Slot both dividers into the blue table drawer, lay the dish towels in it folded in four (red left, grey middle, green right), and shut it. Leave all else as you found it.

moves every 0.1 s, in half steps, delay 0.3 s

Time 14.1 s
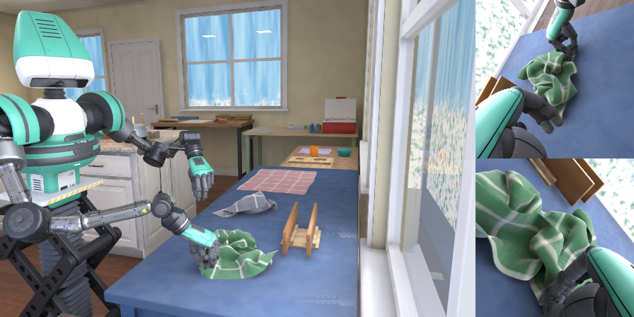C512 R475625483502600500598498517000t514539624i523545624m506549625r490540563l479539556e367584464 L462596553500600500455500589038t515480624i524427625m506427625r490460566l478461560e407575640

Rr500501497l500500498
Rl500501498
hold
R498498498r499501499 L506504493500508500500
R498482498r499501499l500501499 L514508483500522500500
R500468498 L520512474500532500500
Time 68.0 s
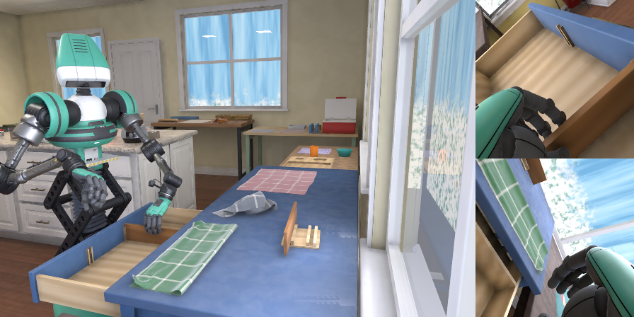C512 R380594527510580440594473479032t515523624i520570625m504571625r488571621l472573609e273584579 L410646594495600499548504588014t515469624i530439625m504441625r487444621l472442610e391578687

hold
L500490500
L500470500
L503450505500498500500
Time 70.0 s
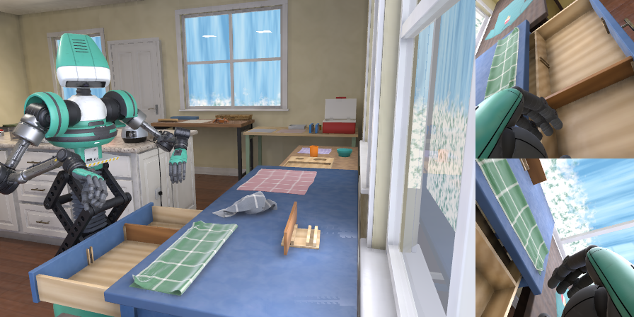C512 R380594527510580440594473479032t515523624i520570625m504571625r488571621l472573609e273584579 L428602644501600500505500600032t515477624i521430625m504430625r487429622l472427610e398573745

L515482553502488500500
L507488530
L503494513500498500500
L502498502500498500500
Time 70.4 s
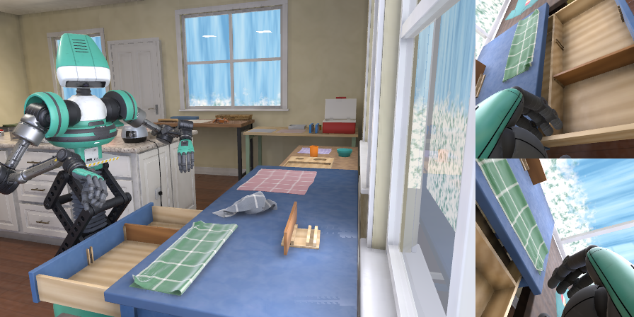C512 R380594527510580440594473479032t515523624i520570625m504571625r488571621l472573609e273584579 L433596661500600500491500600032t515477624i521430625m504430625r487429622l472427610e394567757

hold
L500500500
B501502501
B502510503
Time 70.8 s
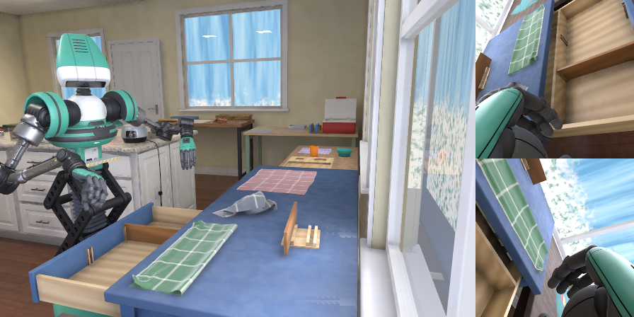C512 R380594527510580440594473479032t515523624i520570625m504571625r488571621l472573609e273584579 L434594665500600500488500599032t515477624i521430625m504430625r487429622l472427610e393564761

B504521506
B507533510
B510544514
B511552516
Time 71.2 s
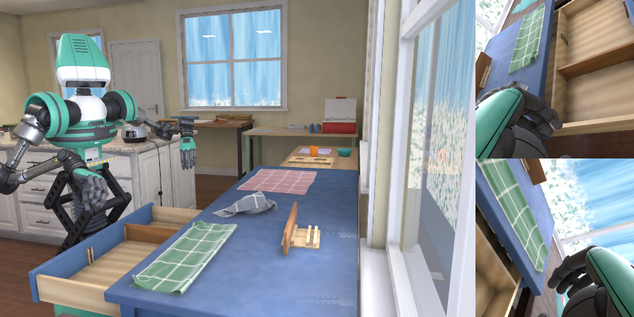C512 R381594528511580441594472480032t515523624i520570625m504571625r488571621l472573609e274584580 L434594666500600500488500599032t515477624i521430625m504430625r487429622l472427610e394564762

B512558518
B513562519
B513564520
B513564520
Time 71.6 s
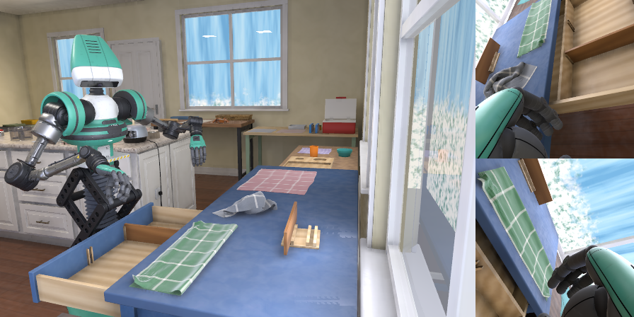C512 R398594545513580441595473483032t515523624i520570625m504571625r488571621l472573609e289584592 L446594685500600500484500599032t515477624i521430625m504430625r487429622l472427610e402564779

B512561519
B512556517
B510549515
L497498495 B508540513
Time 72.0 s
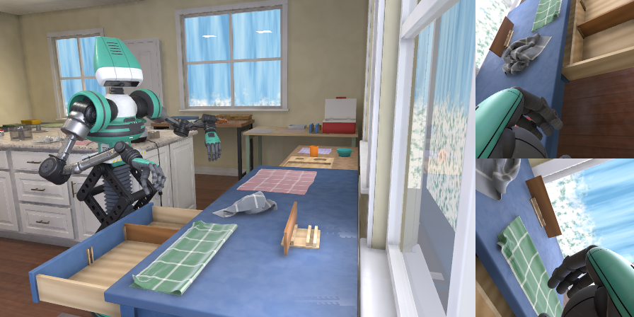C512 R423594572516580442596473489032t515523624i520570625m504571625r488571621l472573609e311584612 L462595714500600500478500598032t515477624i521430625m504430625r487429622l472427610e412564805

B506529510
B504517506
B502506502
B504500500
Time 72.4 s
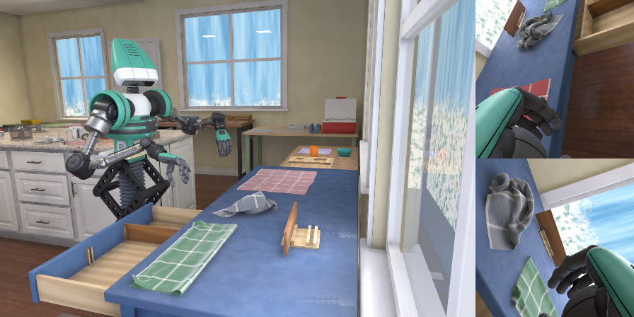C512 R442594594518579442596473493032t515523624i520570625m504571625r488571621l472573609e327584629 L474595739500600500474500596032t515477624i521430625m504430625r487429622l472427610e420564827

B508499499
B513500500
B519500500
B524500500
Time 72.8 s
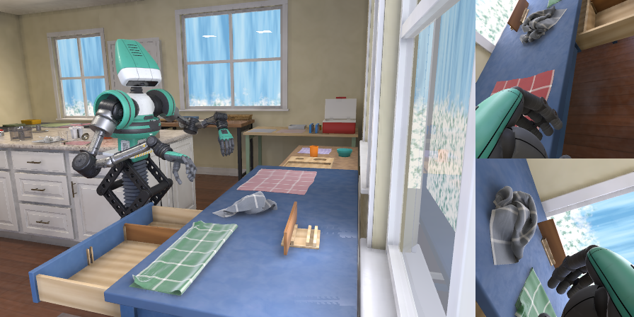C512 R445594599519579442596473494032t515523624i520570625m504571625r488571621l472573609e331584632 L476595743500600500473500596032t515477624i521430625m504430625r487429622l472427610e421564831

B528500500
B531500500
B535499500
B538499500
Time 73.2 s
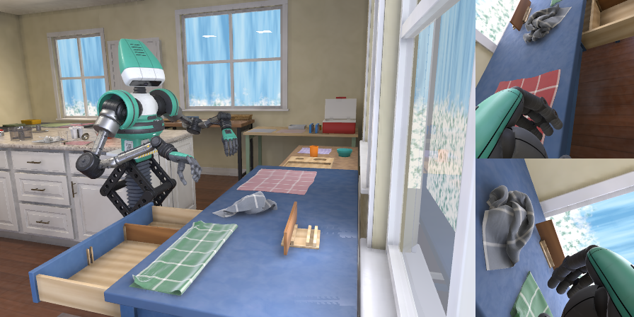C512 R452593596519579442596473494032t515523624i520570625m504571625r488571621l472573609e338584630 L483595741500600500473500596032t515477624i521430625m504430625r487429622l472427610e429564828

B541499500
B543500500
B545500500
B546499500
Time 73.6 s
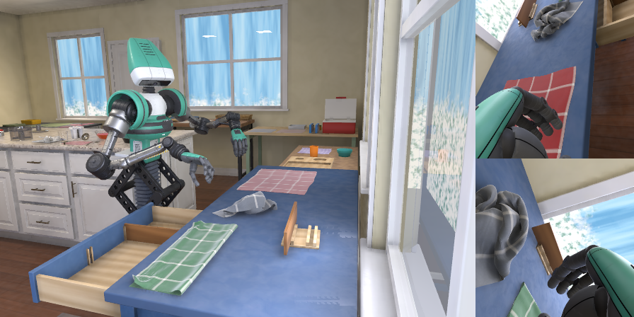C512 R468594590519579442596472494032t515523624i520570625m504571625r488571621l472573609e356584623 L499594735500600500473500596032t515477624i521430625m504430625r487429622l472427610e447564822

B546499500
B545499500
B544500500
B543499500
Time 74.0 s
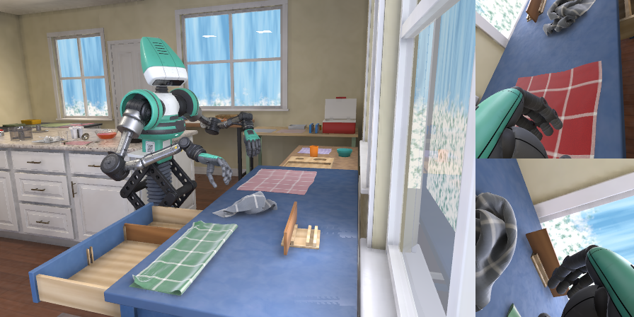C512 R484594585519579442596473494032t515523624i520570625m504571625r488571621l472573609e370584619 L515595729500600500473500596032t515477624i521430625m504430625r487429622l472427610e460564817

B541499500
B538499500
B534500500
B531500500
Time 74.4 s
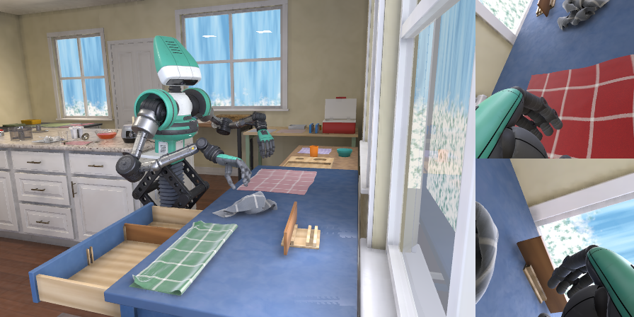C512 R502594578519580443596473494032t515523624i520570625m504571625r488571621l472573609e388584612 L533595723500600500473500596032t515477624i521430625m504430625r487429622l472427610e478564811

B527500500
B522500500
B517500500
B513499500
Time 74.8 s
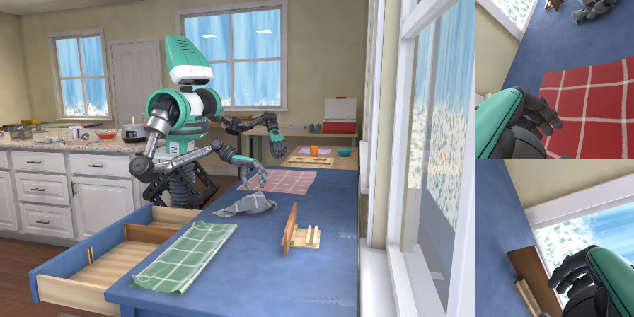C512 R517594573519580443596473494032t515523624i520570625m504571625r488571621l472573609e402584607 L548595718500600500473500596032t515477624i521430625m504430625r487429622l472427610e493564806

B508499500
hold
hold
hold
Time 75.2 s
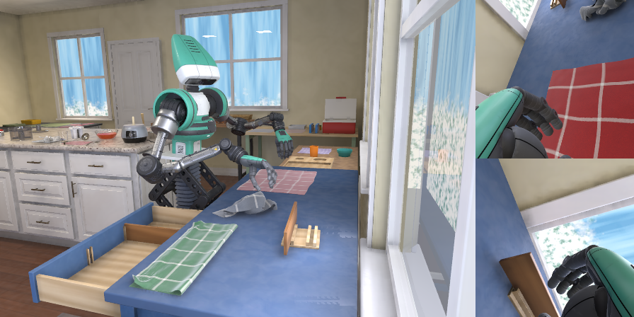C512 R524594570519580443596473494032t515523624i520570625m504571625r488571621l472573609e410584605 L555595715500600500473500596032t515477624i521430625m504430625r487429622l472427610e500564803

hold
hold
R509500479508500502500
R514496456517500506500
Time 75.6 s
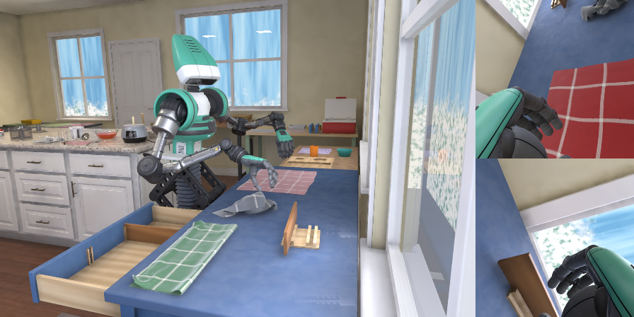C512 R524594570519579442596473494032t515523624i520570625m504571625r488571621l472573609e410584604 L556595715500600500473500596032t515477624i521430625m504430625r487429622l472427610e501564803

R521494433525500508500
R524492421531498509500
R527492416535498510500
R528492414535500510500
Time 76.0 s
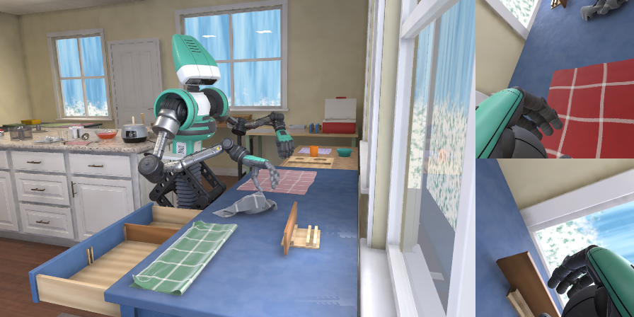C512 R526594566518583447597475493032t515523624i520570625m504571625r488571621l472573609e413582601 L556595715500600500473500596032t515477624i521430625m504430625r487429622l472427610e501564803

R528492414535500510500
R527496416533500508500
R533510427525500506500
R539530445518500504500
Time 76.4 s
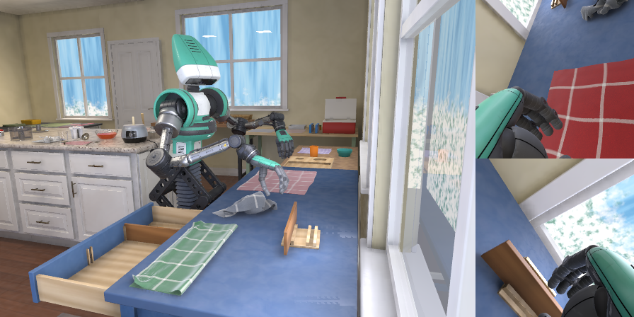C512 R532593549511594469598485489032t515523624i520570625m504571625r488571621l472573609e425574591 L556595715500600500473500596032t515477624i521430625m504430625r487429622l472427610e501564803

R536538467510500502500
R530536486
R517524498
hold
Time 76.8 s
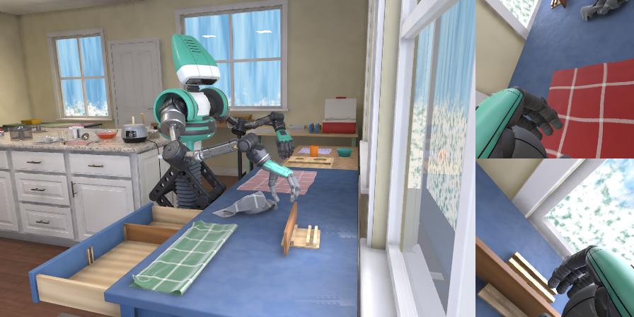C512 R538595535506599489599493487032t515523624i520570625m504571625r488571621l472573609e443566587 L556595715500600500473500596032t515477624i521430625m504430625r487429622l472427610e501564803

hold
hold
R500516498500498500500
R498534498
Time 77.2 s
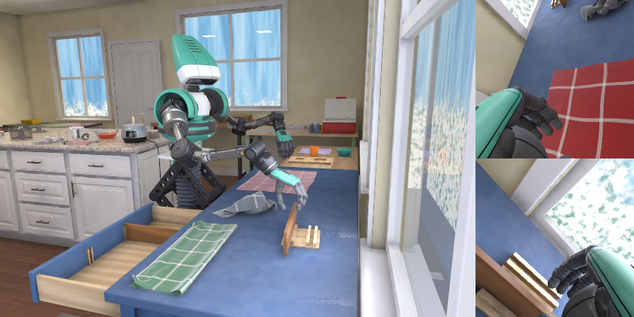C512 R543600533505599490599494487032t515523624i520570625m504571625r488571621l472573609e449565588 L556595715500600500473500596032t515477624i521430625m504430625r487429622l472427610e501564803

R500544498
R498544498498498500500
R498540498
R498534500
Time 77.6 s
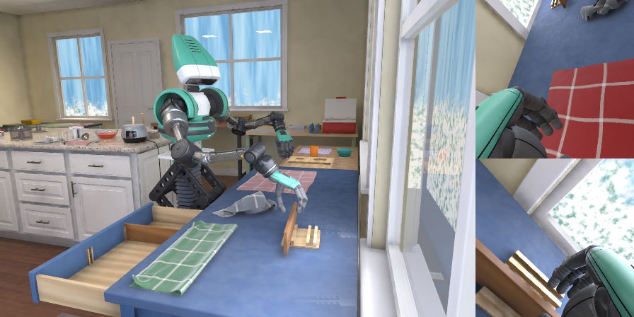C512 R543603533505599490599493488032t515523624i520570625m504571625r488571621l472573609e449565589 L556595715500600500473500596032t515477624i521430625m504430625r487429622l472427610e501564803

R500520500
R500506500
hold
hold
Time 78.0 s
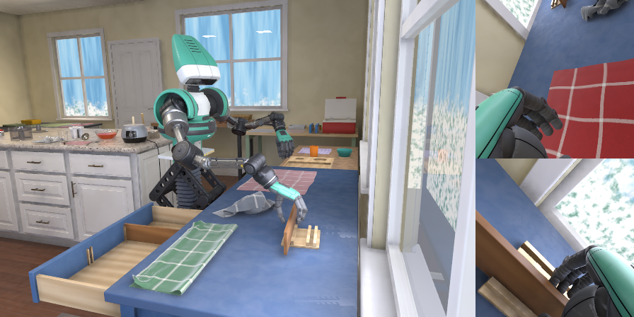C512 R542613532505599489599493489032t515523624i520570625m504571625r488571621l472573609e450567590 L556595715500600500473500596032t515477624i521430625m504430625r487429622l472427610e501564803

hold
Rt500502500i501499500m500498500r500498500l500497500
Rt500504500i501497500m500496500r500495500l500495500
Rl500495500
Rt500504500i500497500m500496500r500495500l500495500
Rt500504500i500497500m500496500r500495500l500495500
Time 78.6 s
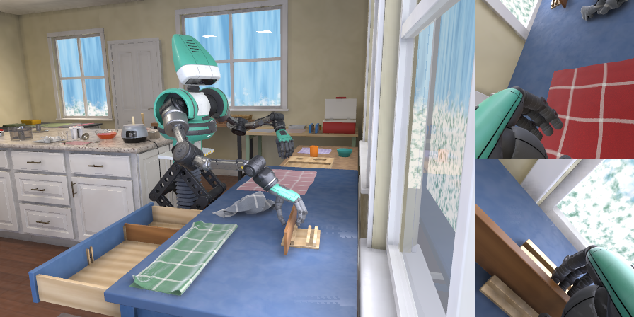C512 R542613532506599489599493489031t515524624i521570625m504570625r488570621l472571609e450567590 L556595715500600500473500596032t515477624i521430625m504430625r487429622l472427610e501564803

Ri500497500m500496500l500495500
Rt500504500i500497500m500496500r500495500l500495500
Rt500503500i500497500m500496500r500495500l500495500
Rt500504500i500497500m500496500r500495500l500495500
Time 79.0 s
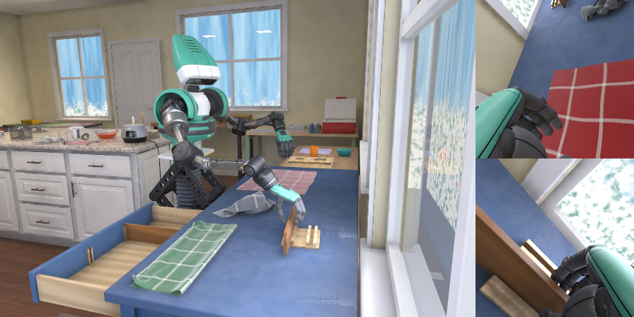C512 R542613532506599489599493489020t515530624i521565625m504564625r488563621l472564609e450567590 L556595715500600500473500596032t515477624i521430625m504430625r487429622l472427610e501564803

Rt500504500i500496500m500496500r500495500l501494500
Rt500504500m500496500r500495500l501494500
Rt500504500i500496500m499496500r500495500
Rt499504500i500496500m499495500r500495500
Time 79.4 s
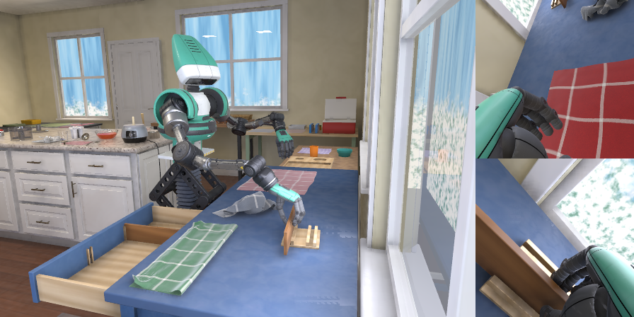C512 R542613532506599489599493489013t515533624i521562625m504560625r488558621l472558609e450567590 L556595715500600500473500596032t515477624i521430625m504430625r487429622l472427610e501564803

Rt500499500i500496500m499500500r500500499l500499500
Rt500508497i499498499m500499499r500498499l500501500
Rt502524490i499491496m501495497r500497499
Rt504537482i499484493m501491496r501496499
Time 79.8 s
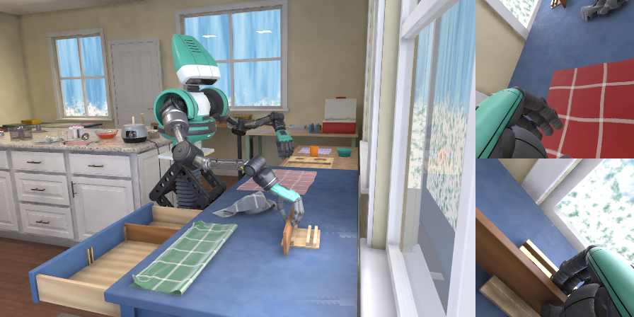C512 R542613532506599489599493489007t515535625i521558625m503556626r487553622l473553609e450567590 L556595715500600500473500596032t515477624i521430625m504430625r487429622l472427610e501564803

Rt505538480i499481492m501489495r501494498
R500496500i499480491r501493497
R500482500m501488494
R500462500500500500500r501493497
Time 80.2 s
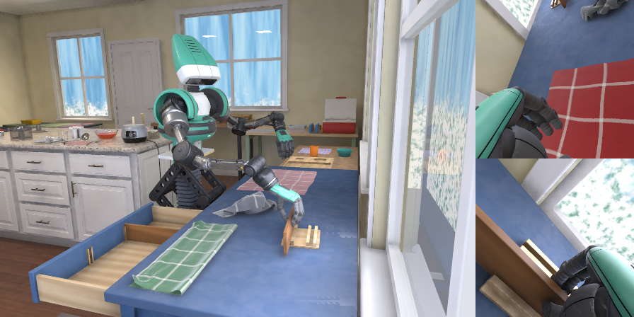C512 R542613532506599489599493489004t516538624i521558625m504556625r487554622l473554609e450567590 L556595715500600500473500596032t515477624i521430625m504430625r487429622l472427610e501564803

R500450502
R497444503
R490430500
R479418495502502498500
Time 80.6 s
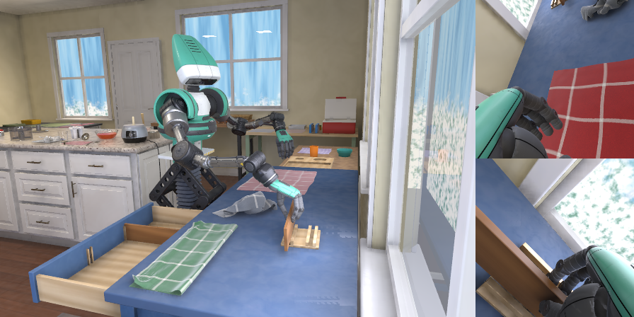C512 R542608532505599489599493489003t519538624i527557625m504555625r487553622l473554609e450567590 L556595715500600500473500596032t515477624i521430625m504430625r487429622l472427610e501564803

R460438487503514495500
R443466479507528489500t500537479i492480490m500490495r501493497
R430486472507534487500
R425492471507534487500
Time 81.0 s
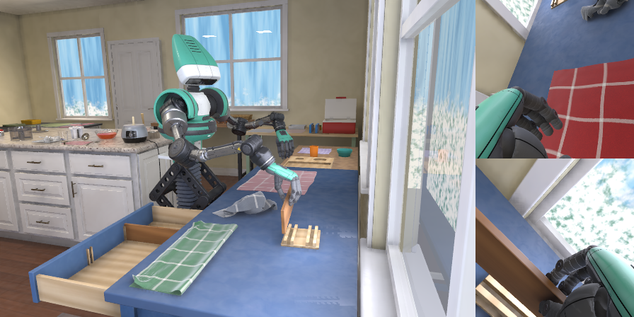C512 R539593531506599490599492487004t519538624i527557625m504555625r487553622l473554609e447564587 L556595715500600500473500596032t515477624i521430625m504430625r487429622l472427610e501564803

R425494471507534487500
R425494471507534487500i492480490r502492496
R425494471507534487500
R425496471507534487500
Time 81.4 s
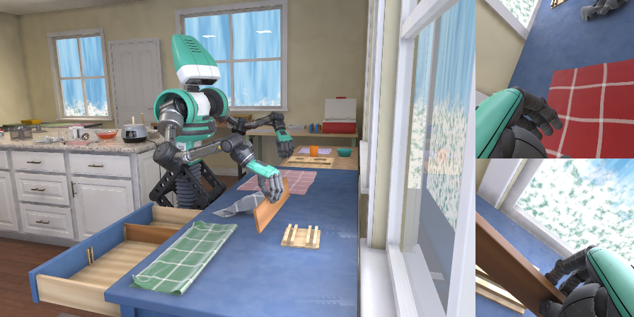C512 R525591526513599492592485463003t519537624i528556625m503555625r487553622l473554609e432567586 L556595715500600500473500596032t515477624i521430625m504430625r487429622l472427610e501564803

R425496471507534487500t500535481i502479491r500498499
R425496471509534488500
R424496473509534488500
R422498480507534489500t498534481i501476489
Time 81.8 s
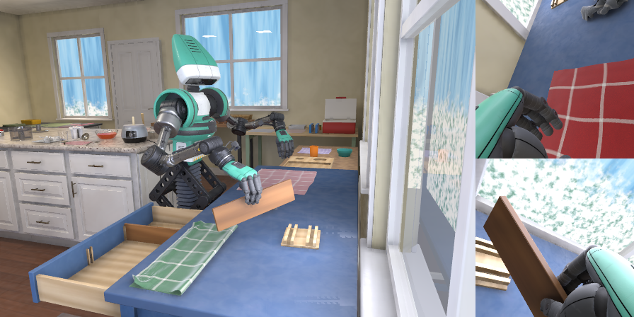C512 R509590519522597493577479440001t519540623i516559625m503553624r489547619l473554609e419571589 L556595715500600500473500596032t515477624i521430625m504430625r487429622l472427610e501564803

R415502495505532497500
R407506512503530505500
R402510525504528509500t497533482m502490495
R401512531504526511500
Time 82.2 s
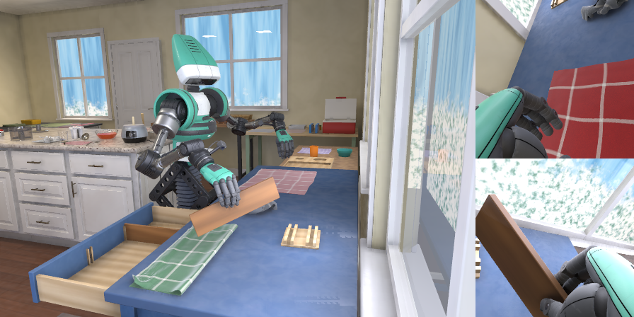C512 R490590514528596492555477420002t519540623i518560625m503554625r488550620l473554609e410577597 L556595715500600500473500596032t515477624i521430625m504430625r487429622l472427610e501564803

R400514535505526513500
R400514535505526513500
R400514535505526513500t496533482
R400514535503526513500
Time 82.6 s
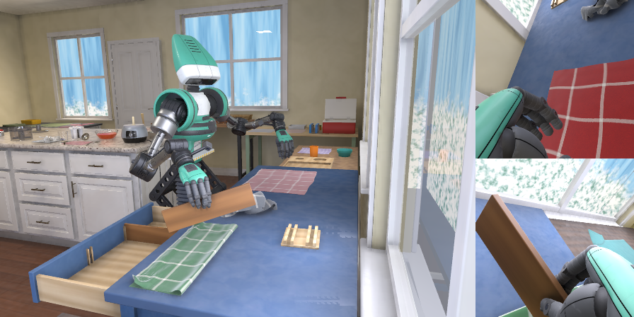C512 R471592518521597489541481411002t519540623i518559625m505555625r488550620l473554609e402581605 L556595715500600500473500596032t515477624i521430625m504430625r487429622l472427610e501564803

R400514535504526511500
R400514535506526512500t495533482
R402514535506526512500
R402514535505526513500
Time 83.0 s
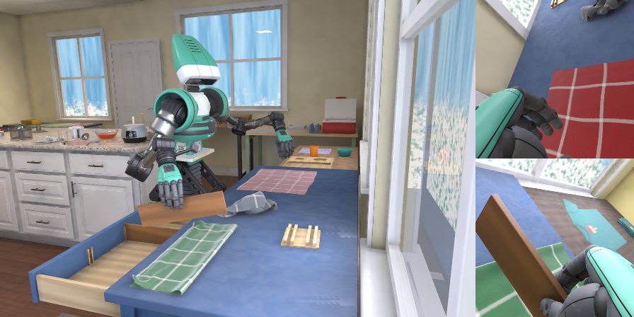C512 R449595525511599488524486404002t519540623i518559625m505555625r488550620l473554609e394585617 L556595715500600500473500596032t515477624i521430625m504430625r487429622l472427610e501564803

R400516533505524513500
R400516533506524512500t494533482e474496550
R400516533506526512500e477494548
R402516533504526511500e483494547
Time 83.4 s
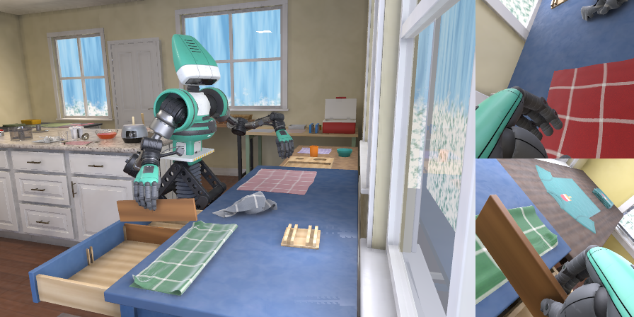C512 R424598533499600491503491400002t518540623i518559625m505555625r488550620l473554609e387586631 L556595715500600500473500596032t515477624i521430625m504430625r487429622l472427610e501564803

R416526528502522509500e489498547
R434538522503516507500
R451550516
R467556511t493533482m500489494
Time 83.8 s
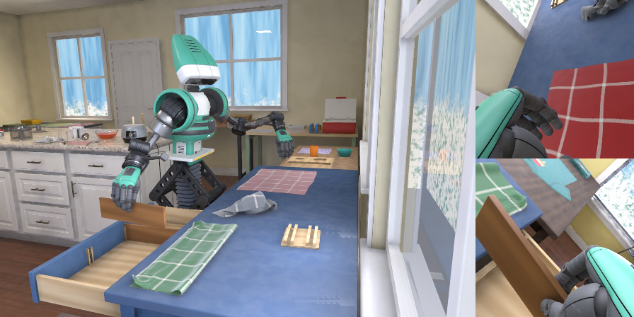C512 R405602539491599494487493401003t518539623i518559625m505555625r488550620l473554609e383585639 L556594715500600500473500596032t515477624i521430625m504430625r487429622l472427610e501564803

R475554509
R482544506
R491524504
hold
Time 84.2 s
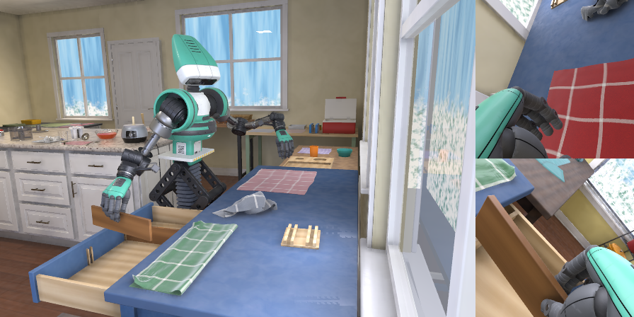C512 R395613542489599496482494402003t517539623i518559625m505555625r488550620l473554609e383585647 L556595715500600500473500596032t515477624i521430625m504430625r487429622l472427610e501564803

hold
hold
hold
R503510503500488500500
R509522504500478498500
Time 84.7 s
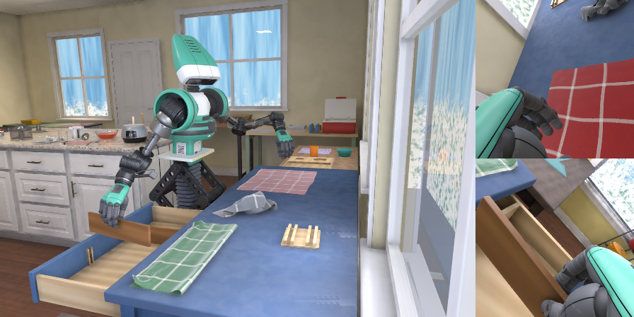C512 R393618542489599495483494402003t516539624i518559625m505555625r488551621l473554609e384586650 L556595715500600500473500596032t515477624i521430625m504430625r487429622l472427610e501564803

R507528504500478498500
R505526503500484498500
R502526502500490500500t493534482i501476489r501497499
R500524502500496500500
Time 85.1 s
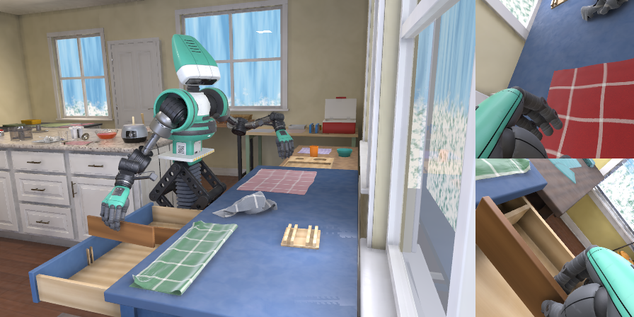C512 R395621543490599495493494400003t516539624i518559625m505555625r488551621l473554609e383585652 L556595715500600500473500596032t515477624i521430625m504430625r487429622l472427610e501564803

R498516502
R493508503t495536480i498484492
R491502504t497538479i497488494r501493497l500498499
R489500504
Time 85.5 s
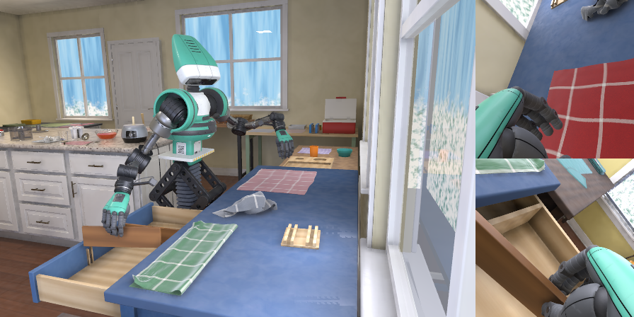C512 R395626543491599494499494400004t514536624i523555625m505555625r488554622l473555609e382584653 L556595715500600500473500596032t515477624i521430625m504430625r487429622l472427610e501564803

R491500502t499537480i497486494m500489494l501498499
R496502501i498483493
R498508502
R498512502t500536481i500482492
